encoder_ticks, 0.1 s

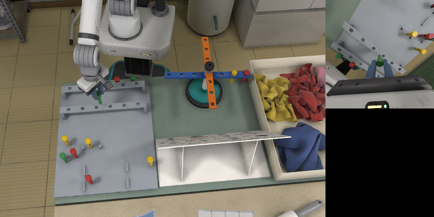R joints 0 15 110 0 55 -58, 526 -5 164, 0 -1 -100, 85 -53 1, 21. Torso joints 470. Camera 1157 313 1208, -50 -6 -87, -13 99 1
2053,2217,3297,2044,2675,1383,21,470

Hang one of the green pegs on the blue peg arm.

1980,2188,3303,2043,2700,1552,0,470
